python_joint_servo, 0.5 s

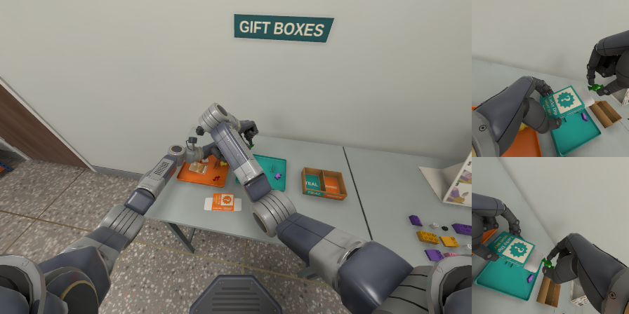R joints -29 56 -7 57 -41 -101 26, 597 -53 171, -13 -48 -87, 96 -26 0, 6, tips 16 32 124, 16 62 125, 6 44 71, -10 40 63, -21 39 57. L joints 22 46 -52 44 112 -53 -17, 618 17 84, -23 -89 -39, -97 26 -2, 51, tips 15 -13 124, 23 -79 125, 6 -79 125, -10 -43 56, -22 -41 51. Torso joints 590. Base. Head 0 49. Camera 113 1 648, 66 0 -75, 0 -100 0
right.servo_j([-0.510, 0.981, -0.118, 0.990, -0.713, -1.767, 0.457])
right.gripper.move(0.006)
right.move_thumb(0.016, 0.032, 0.124)
right.move_index(0.016, 0.062, 0.125)
right.move_middle(0.006, 0.044, 0.071)
right.move_ring(-0.010, 0.040, 0.063)
right.move_little(-0.021, 0.039, 0.057)
left.servo_j([0.392, 0.801, -0.900, 0.762, 1.956, -0.923, -0.295])
left.gripper.move(0.051)
left.move_thumb(0.015, -0.013, 0.124)
left.move_index(0.023, -0.079, 0.125)
left.move_middle(0.006, -0.079, 0.125)
left.move_ring(-0.010, -0.043, 0.056)
left.move_little(-0.022, -0.041, 0.051)
torso.move(0.590)
base.move(0.000, 0.000, 0.000)
head.move(0.001, 0.849)

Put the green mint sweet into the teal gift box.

right.servo_j([-0.526, 0.977, -0.116, 0.915, -0.708, -1.716, 0.519])
right.gripper.move(0.002)
right.move_thumb(0.016, 0.035, 0.123)
right.move_index(0.016, 0.060, 0.125)
right.move_little(-0.021, 0.039, 0.058)
left.gripper.move(0.036)
left.move_thumb(0.017, -0.045, 0.117)
left.move_index(0.022, -0.065, 0.123)
left.move_middle(0.006, -0.061, 0.120)
left.move_ring(-0.010, -0.043, 0.057)
head.move(0.003, 0.849)
